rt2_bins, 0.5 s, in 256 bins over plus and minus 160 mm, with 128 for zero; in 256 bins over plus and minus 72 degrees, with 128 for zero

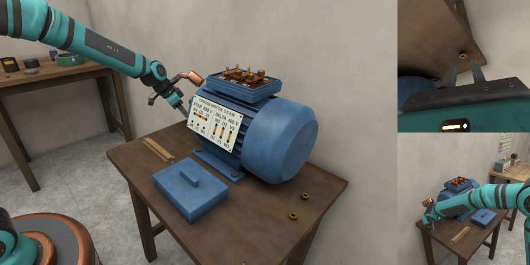R 789 179 52, 54 -9 -84, 15 99 0, 32. Base. Camera 415 -633 489, 41 75 -52, 88 -48 -1

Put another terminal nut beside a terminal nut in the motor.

0 133 127 109 128 128 128 181 128 128 128
